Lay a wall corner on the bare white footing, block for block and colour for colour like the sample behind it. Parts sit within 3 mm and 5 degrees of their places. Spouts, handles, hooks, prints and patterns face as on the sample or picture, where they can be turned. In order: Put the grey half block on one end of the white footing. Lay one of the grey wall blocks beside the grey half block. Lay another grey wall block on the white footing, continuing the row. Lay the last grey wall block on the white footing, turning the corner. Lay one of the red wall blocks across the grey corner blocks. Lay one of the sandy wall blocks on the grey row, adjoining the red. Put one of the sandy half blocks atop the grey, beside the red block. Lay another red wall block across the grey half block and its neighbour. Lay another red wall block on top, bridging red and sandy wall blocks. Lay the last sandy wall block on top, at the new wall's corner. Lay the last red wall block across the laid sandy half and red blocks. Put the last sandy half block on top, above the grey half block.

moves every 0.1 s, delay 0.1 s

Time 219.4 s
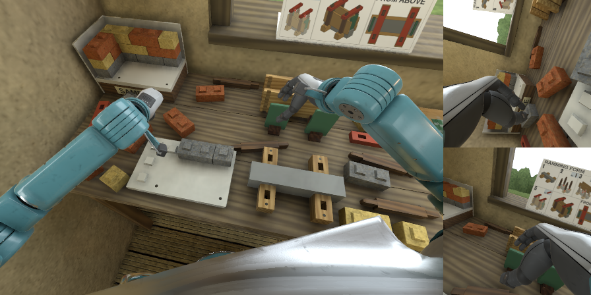C557 R545592343460590516526494596064t515507624i521586626m504586626e614577268 L450603341456583534467520408012t515465624i521449626m504428625e408587259

R552501495501501497500 L516518477501496501500t500496500
R551503491501501497500 L509516488t500496500m500505500e505507495
R550505486502502497500 L503512496499499500500t500495500m500505500
R548507480 L500506499t500495500
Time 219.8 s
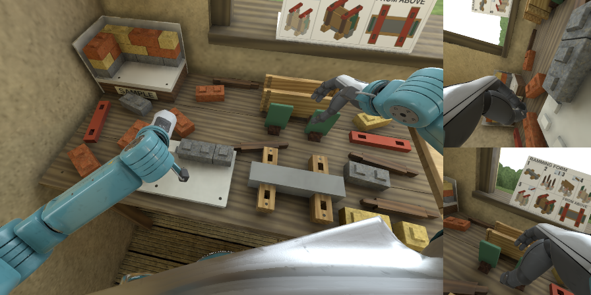C557 R566592340463591518527491596064t515507624i521586626m504586626e623570250 L456610333454582533472522407005t515461625i521449626m504434625e410590256

R547509475501502497500 Lm500505500
R545511471501503497500 Lm500505500
R541513468501502497500 Lm500505500
R537516465501502497500 Lm500505500
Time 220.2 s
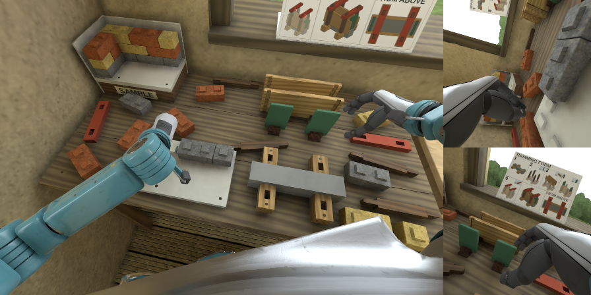C557 R586596329467592521530489595064t515507624i521586626m504586626e619572226 L456611332454583532472521406000t515459625i521448626m504440625e411591256

R534519463 Lm500505500
R530523464500501498500e475499453 Lm500505500
R525528468500501498500e473503462 Lm500505500
R516531477 Li500502499m500503500
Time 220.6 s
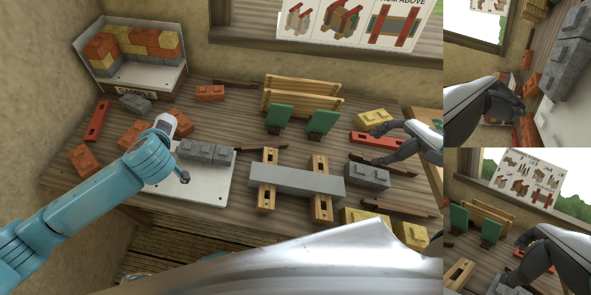C557 R600605314470593523531487594064t515507624i521586626m504586626e609571206 L456611332454583532472521406000t515459625i521448626m504445625e411590256

R508530486500501499500 Lt501494498i500505498m500500499
R503523495
R500514499
R500507500
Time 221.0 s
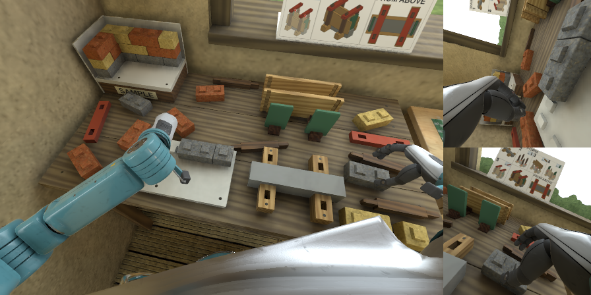C557 R603616309472593524532486594064t515507624i521586626m504586626e605572202 L456611332454583532472521406000t515457625i522448626m504447624e411590256

R500502500
hold
hold
L498494504500501500500t500496498i499504499
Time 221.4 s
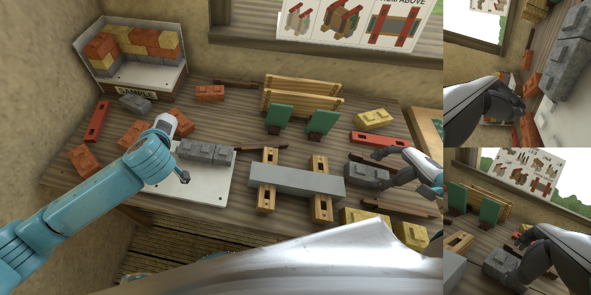C557 R603617309472593523532486594064t515507624i521586626m504586626e605573202 L456611332454583532472521406000t515457625i522448626m504446624e411590256

L494488510t500502499i500498500m500496501
L485487522499503499500t500517501i500485502m500483502
L477490534499506499500t500530501i501475501m500475501
L471494543499508498500t500531500i500468500m500474500
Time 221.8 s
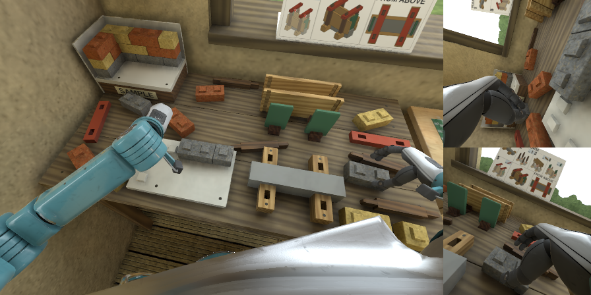C557 R603617309472593523532486594064t515507624i521586626m504586626e605573202 L450606341456583534468520408021t515470625i522436627m504432626e407586259

L469499546498508498500t500521499i499479498
L469503546498508498500e487479513
L469506546499508498500e491479514
L470510546499508498500
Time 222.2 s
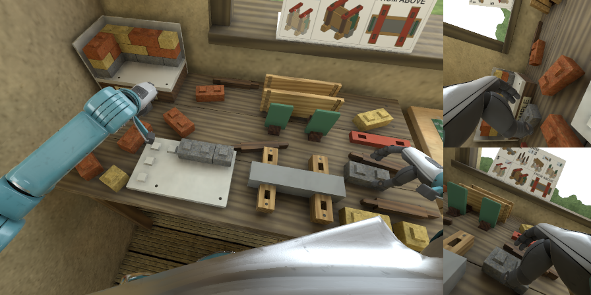C557 R603617309472593523532486594064t515507624i521586626m504586626e605573202 L438607361462585536458518411060t515491624i521416625m504416625e402578265

L471513544498508498500
L476516537498506499500
L481517528499505499500
L490517516
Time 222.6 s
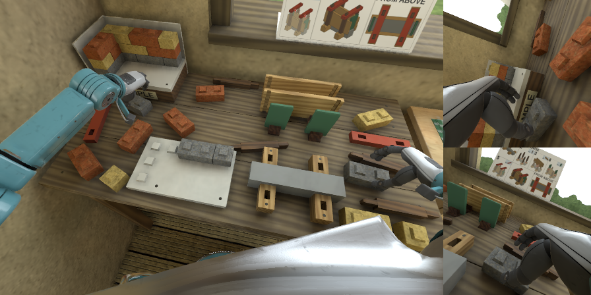C557 R603617309472593523532486594064t515507624i521586626m504586626e605573202 L428613376467587537450517415061t515491624i521415625m504416625e404571272

L495513507
L500508501
hold
hold
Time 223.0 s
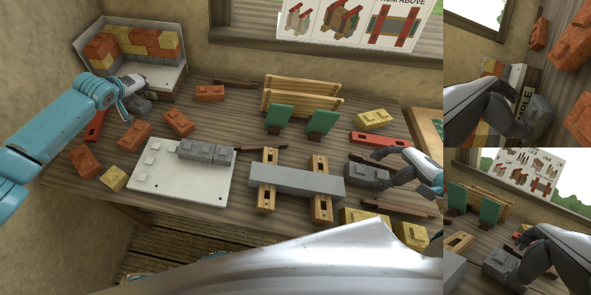C557 R603617309472593523532486594064t515507624i521586626m504586626e605573202 L427617378468587537449517415061t515491624i521415625m504416625e406572273

hold
L501503499501500500500
L502506499501499500500
L501508499
L501509500
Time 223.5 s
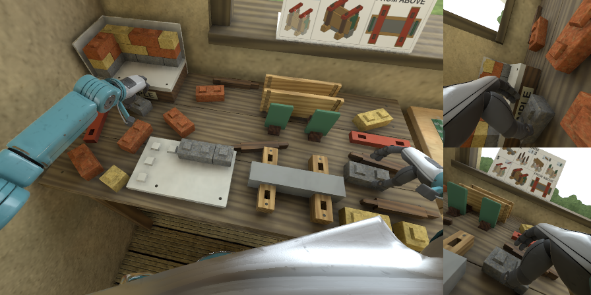C557 R603617309472593523532486594064t515507624i521586626m504586626e605573203 L427618378468587538450518415061t515491624i521415625m504416625e407573272

L500510500
L500509500
hold
L501502500
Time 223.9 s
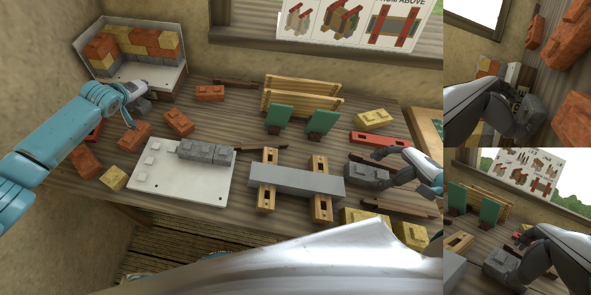C557 R603617309472593523532486594064t515507624i521586626m504586626e605573202 L427622378467587537450518415061t515491624i521415625m504416625e408574272

hold
L500500500
hold
hold
L500505500
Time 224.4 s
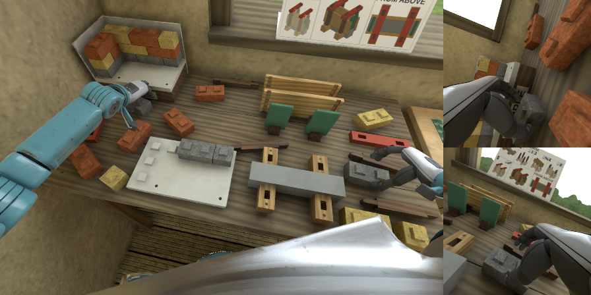C557 R603617309472593523532486594064t515507624i521586626m504586626e605573202 L427622378467587538450518415061t515491624i521415625m504416625e408574272

L500509500
L500511500
L500510500t500496500i500503500m500503500
L500507500t500494500i500505500m500505500
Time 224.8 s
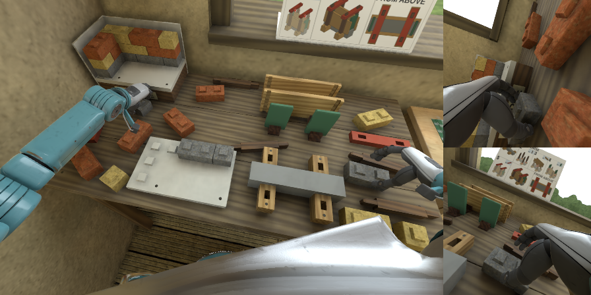C557 R603617309472593523532486594064t515507624i521586626m504586626e605573202 L427626378468587538450518415060t515491624i521416625m504416625e409575272

L500504500m500505500
Lt500495500i500505500m500501500
Lt500501500i500505500m500499500
Li500505500
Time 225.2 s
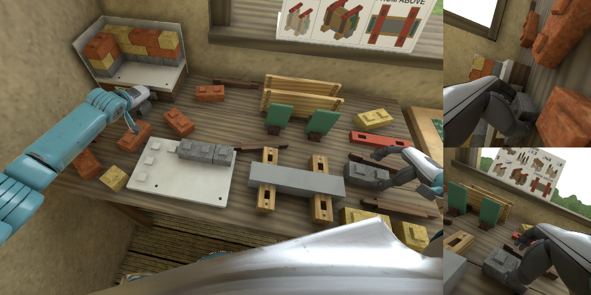C557 R603617309472593523532486594064t515507624i521586626m504586626e605573203 L427627378467587538450518415052t515486624i521421625m504418625e410575272

Lt501488499i500508499m500505499
Lt503472495i499515497m500510498
Lt504461490i499521495m500514497
Li499522495m500512497
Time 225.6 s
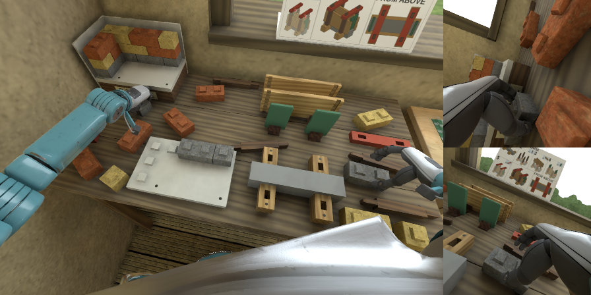C557 R603617309472593523532486594064t515507624i521586626m504586626e605573202 L427627378467587537450518415047t514484624i521423625m504420625e410575272

L500500500t504463489i499524494m500514497
hold
L500496500
L500489500
L503477496501499500500
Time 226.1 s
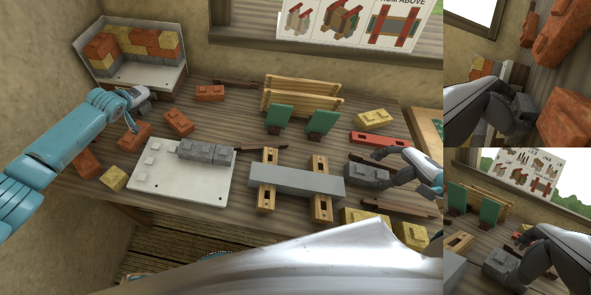C557 R603617309472593523532486594064t515507624i521586626m504586626e605573202 L427626378467587537450517415047t515484624i520423625m504421625e409575272

L508465489501498500500
L516462479500496500500
L524466469500493500500e489505488
L529476462500491500500
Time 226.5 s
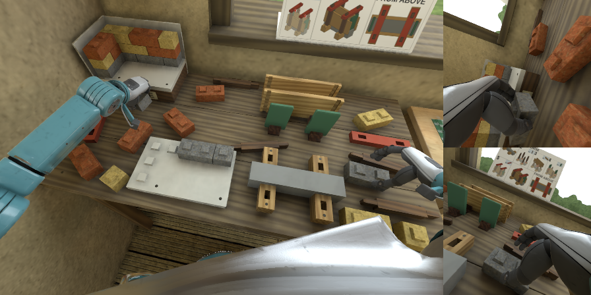C557 R603617309472593523532486594064t515507624i521586626m504586626e605573202 L433612369466587535455518412047t517484625i520423625m504421626e404576268

L531485458500491501500t500463488i500524494
L532492457500490501500
L533498457500490501500
L533503457500490500500
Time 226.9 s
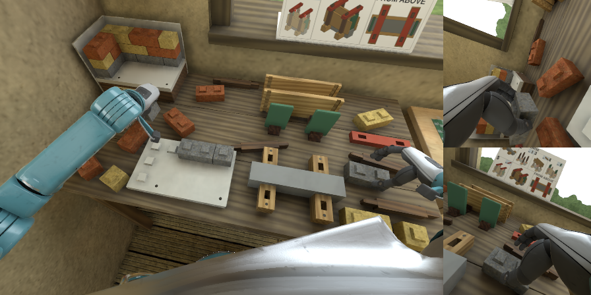C557 R603617309472593523532486594064t515507624i521586626m504586626e605573202 L446609351461587530468518407047t517484624i520423625m504421626e407583263

L533507457500491500500
L530511461500492501500t499463489e520517491
L525515469500493501500e518514492
L516515479500495501500e513511493
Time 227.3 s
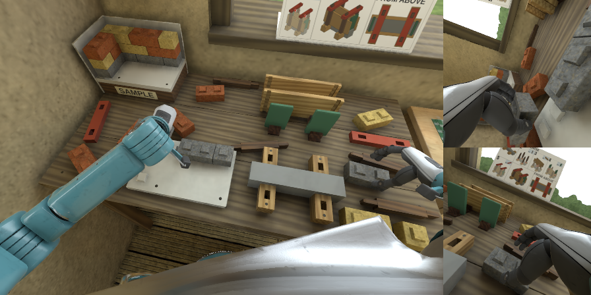C557 R603617309472593523532486594064t515507624i521586626m504586626e605573202 L458613336457587526479518404047t515484624i521423625m504421626e415591258

L508513489e507507495
L503509497
hold
hold
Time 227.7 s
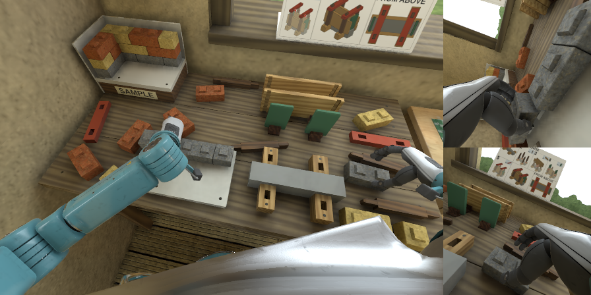C557 R603617309472593523532486594064t515507624i521586626m504586626e605573202 L460618333456587525481518403047t515484624i521423625m504421626e416593257

hold
R499506500 L502499499500500505500
R499513501 L504501498501500509500
R499518501 L506502498501500510500
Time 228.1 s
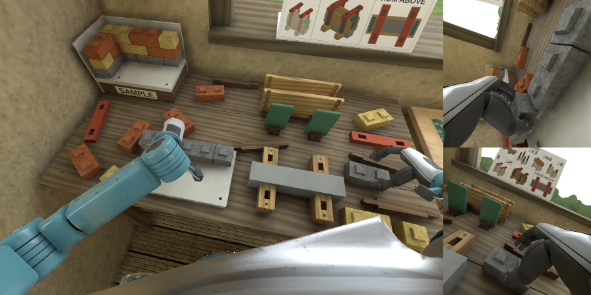C557 R603619309472593523532486594064t515507624i521586626m504586626e605574203 L460618332451584525480517404047t515484624i521423625m504421626e418593258

R500519500t500502500i500498500m500497500 L505502498501500510500
R500516500t500504500i500496500m500495500 L503502499501500507500
R500511500t500504500m500495500 L502504499
R500507500t500504500i500496500m500495500 L501505499t499463489m501514496
